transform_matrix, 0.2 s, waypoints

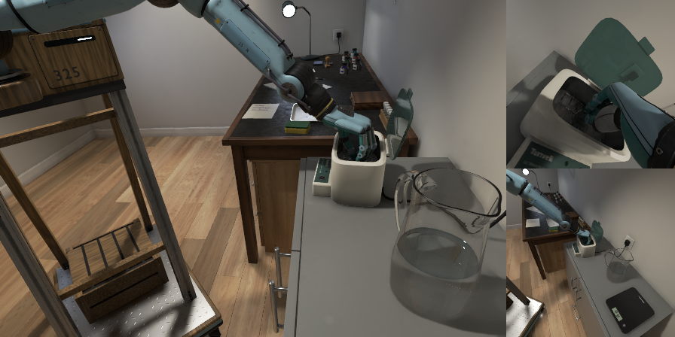R 703 608 90, 17 7 -98, 78 60 18, 0, tips 16 41 124, 21 53 125, 4 54 125, -13 49 122, -28 51 109. Camera 1120 49 459, -74 45 -50, 56 82 -10
matrix: -0.604 0.778 0.174 0.703 0.795 0.602 0.074 0.608 -0.048 0.183 -0.982 0.090; gripper: 0.000; thumb: 0.016 0.041 0.124; index: 0.021 0.053 0.125; middle: 0.004 0.054 0.125; ring: -0.013 0.049 0.122; little: -0.028 0.051 0.109

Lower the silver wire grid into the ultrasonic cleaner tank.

matrix: -0.604 0.778 0.174 0.704 0.796 0.601 0.074 0.608 -0.048 0.183 -0.982 0.091; gripper: 0.001; thumb: 0.015 0.041 0.124; index: 0.021 0.052 0.125; little: -0.028 0.050 0.109
